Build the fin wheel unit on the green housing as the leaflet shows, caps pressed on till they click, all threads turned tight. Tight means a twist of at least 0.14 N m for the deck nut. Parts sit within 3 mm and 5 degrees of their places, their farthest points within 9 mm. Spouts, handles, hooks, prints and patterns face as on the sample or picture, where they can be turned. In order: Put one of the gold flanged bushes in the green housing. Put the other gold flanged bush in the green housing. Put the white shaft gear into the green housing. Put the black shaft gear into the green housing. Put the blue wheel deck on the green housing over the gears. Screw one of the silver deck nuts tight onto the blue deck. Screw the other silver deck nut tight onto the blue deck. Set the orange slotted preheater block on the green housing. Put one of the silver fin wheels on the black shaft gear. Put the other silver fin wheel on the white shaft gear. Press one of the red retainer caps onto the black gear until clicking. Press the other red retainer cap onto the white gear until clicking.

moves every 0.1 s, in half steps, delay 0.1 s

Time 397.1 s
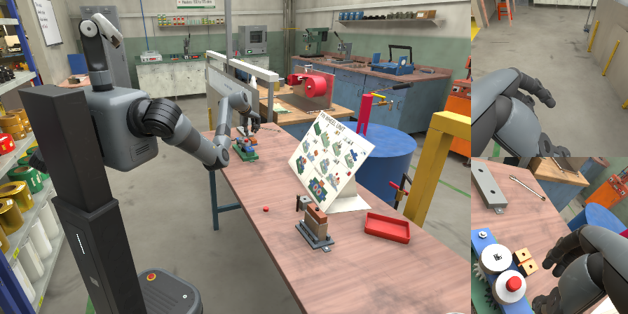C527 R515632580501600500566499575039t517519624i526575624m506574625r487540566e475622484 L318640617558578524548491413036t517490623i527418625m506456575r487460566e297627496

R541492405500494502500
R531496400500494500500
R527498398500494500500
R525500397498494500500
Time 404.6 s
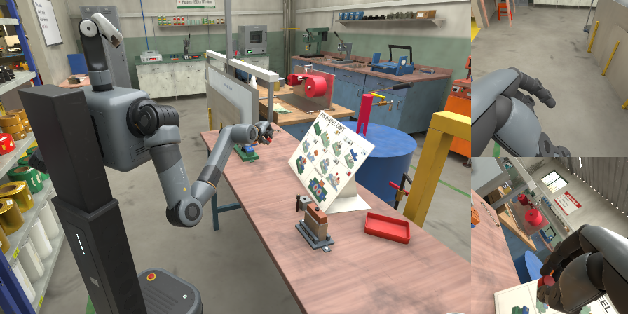C527 R529618523550576542519444580012t516534623i525562624m506562625r486543557e456636420 L318640617557578524548492413036t517490623i527418625m506456575r487460566e297627496

R483494601505490508500t503523491m500486494
R483496601499492512500
R483498603493492516500t504524490i499487495m500486493
R481502603489492519500e537488601
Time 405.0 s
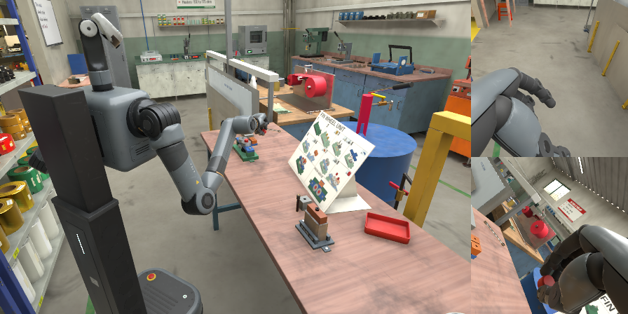C527 R525617546541578547518443580012t516534623i525562624m506562625r486543557e465638437 L318640617557578524548492413036t517490623i527418625m506456575r487460566e297627496

R479508603485492521500
R475512603481494519500t503525490
R475516599479494519500t503526489i499487495m500486493
R471522596477494520500
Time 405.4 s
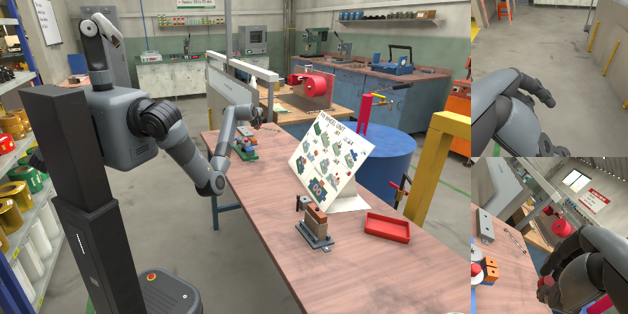C527 R521619568527588539521455587012t517534623i525562624m506562624r486543557e473633459 L318640617557578524549492413036t517490623i527418625m506456575r487460566e297627496

R470530594475494518500
R464540590473494518500
R458550581473494516500
R458558561473496514500
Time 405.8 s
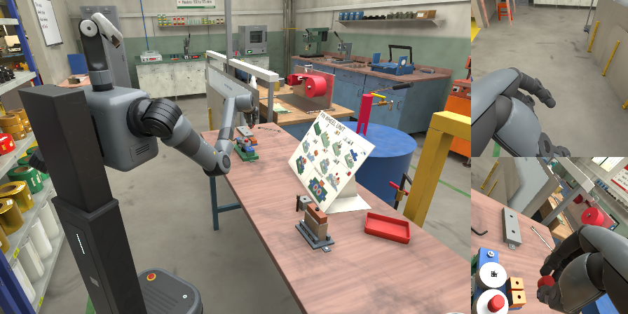C527 R513626589512597521521476595012t516534623i525562624m506562624r486543557e477624480 L318640617557578524549492413036t517490623i527418625m506456575r487460566e297627496

R461560541475496514500
R470550524481498511500
R479534511488498505500
R490518501
